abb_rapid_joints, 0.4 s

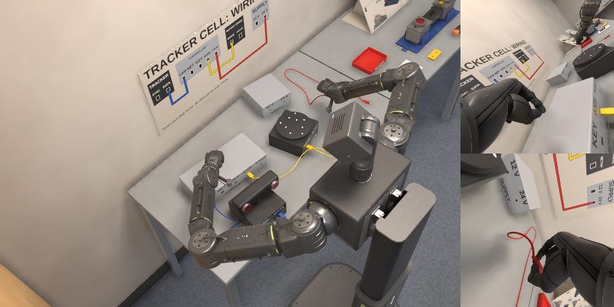R joints 89 74 -122 96 16 -44 63, 531 -510 105, 11 -52 -85, 99 -1 13, 2, tips 14 28 90, 15 48 92, 5 38 52, -9 36 47, -18 35 42. L joints 70 48 -87 93 104 -16 -31, 588 83 177, 27 -38 -88, -50 73 -47, 0, tips 8 -40 102, 18 -38 104, 5 -37 57, -9 -35 50, -18 -34 46. Torso joints 830. Base. Camera -310 726 1663, 48 -37 -79, -71 -69 -11
T_ROB_R: MoveAbsJ [88.5,74.0,-122.0,95.9,16.2,-44.4,62.8], vmax, fine, tool0;
T_ROB_R: g_MoveTo 2.1;
T_ROB_R: Set_thumb [14.4,28.4,90.2];
T_ROB_R: Set_index [15.3,48.3,92.0];
T_ROB_R: Set_middle [5.3,38.0,52.3];
T_ROB_R: Set_ring [-8.5,36.1,47.1];
T_ROB_R: Set_little [-18.2,35.0,42.4];
T_ROB_L: MoveAbsJ [69.6,47.5,-86.8,93.3,104.0,-16.1,-31.4], vmax, fine, tool0;
T_ROB_L: g_MoveTo 0.0;
T_ROB_L: Set_thumb [8.2,-39.9,102.0];
T_ROB_L: Set_index [17.7,-38.4,103.7];
T_ROB_L: Set_middle [5.4,-36.7,57.0];
T_ROB_L: Set_ring [-8.5,-34.9,50.3];
T_ROB_L: Set_little [-17.8,-33.8,45.7];
Set_torso [829.9];
Set_base [0.0,0.0,0.0];

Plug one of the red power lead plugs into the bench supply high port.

T_ROB_R: MoveAbsJ [87.4,72.0,-121.4,94.3,13.4,-38.8,61.8], vmax, fine, tool0;
T_ROB_R: g_MoveTo 0.0;
T_ROB_R: Set_thumb [14.9,35.4,86.7];
T_ROB_R: Set_index [16.8,40.8,88.0];
T_ROB_R: Set_middle [5.3,38.0,52.2];
T_ROB_R: Set_ring [-8.6,36.3,47.0];
T_ROB_R: Set_little [-17.7,34.2,43.1];
T_ROB_L: MoveAbsJ [69.7,47.6,-86.9,93.4,103.9,-16.1,-31.3], vmax, fine, tool0;
T_ROB_L: Set_thumb [9.7,-38.4,103.0];
T_ROB_L: Set_index [17.9,-38.4,104.1];
T_ROB_L: Set_middle [5.3,-36.7,57.1];
T_ROB_L: Set_ring [-8.6,-35.2,50.0];
T_ROB_L: Set_little [-17.9,-34.2,45.2];
Set_base [0.2,-0.1,0.0];
